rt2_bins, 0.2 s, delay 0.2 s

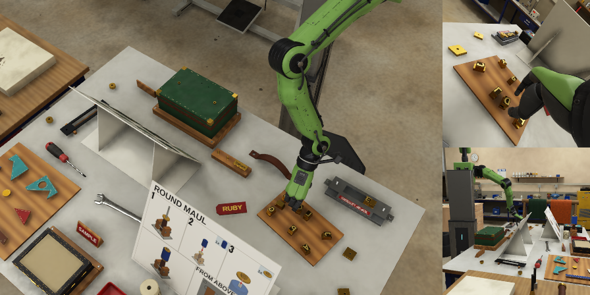R 39 -581 873, -2 0 -100, -5 -100 0, 18, tips 14 24 125, 15 71 125, 7 43 74, -10 40 66. Base. Camera 119 -1312 2150, -25 53 -81, 91 41 -1

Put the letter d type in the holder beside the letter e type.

0 129 127 119 130 129 127 217 129 132 128 128 125 128 128 128 128 128 128 128 128 128 128
